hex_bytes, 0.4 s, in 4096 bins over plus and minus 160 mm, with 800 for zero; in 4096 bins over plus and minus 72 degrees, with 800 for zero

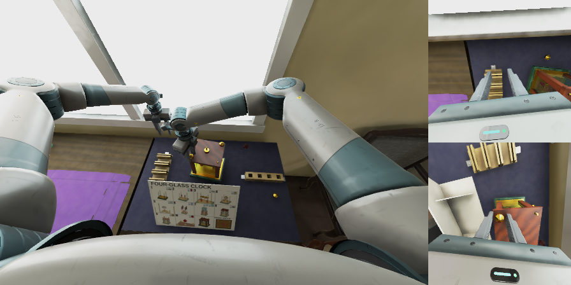R -117 629 367, 0 100 0, 41 0 91, 37. L -289 658 546, 0 100 0, 100 0 4, 46. Base. Camera 1635, 0 81 58, 100 0 0

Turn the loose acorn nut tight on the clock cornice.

8037FD7F78037FD894B58800800800800800800A3D800800800
